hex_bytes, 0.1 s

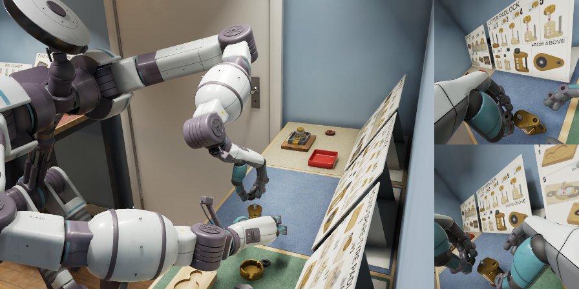R 76 659 967, 6 46 89, 100 -2 -6, 54, tips 22 20 153, 30 95 155, 6 95 155. L 64 620 1060, 4 100 2, -84 4 -54, 18, tips 21 -38 153, 33 -76 154, 8 -77 154. Camera 726, -2 40 92, 100 5 0

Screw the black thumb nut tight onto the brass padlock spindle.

8008008008008008008AE80080080080080080080080080081E804801800800800F7E800800800800800800800800800
